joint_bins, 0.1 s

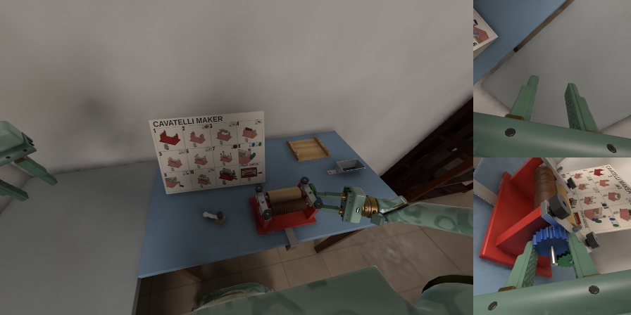R joints 4 80 -50 92 -10 65 131, 338 -346 82, 42 88 -22, 45 1 89, 39. L joints 136 73 -117 120 -113 114 -135, 386 347 319, 0 -1 -100, -62 79 -1, 36. Torso joints 337. Base. Camera 143 -19 591, 66 -13 -74, -19 -98 0

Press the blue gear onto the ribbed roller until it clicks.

128 129 128 125 127 132 126 68 128 128 128 128 128 128 128 83 128 128 128 128
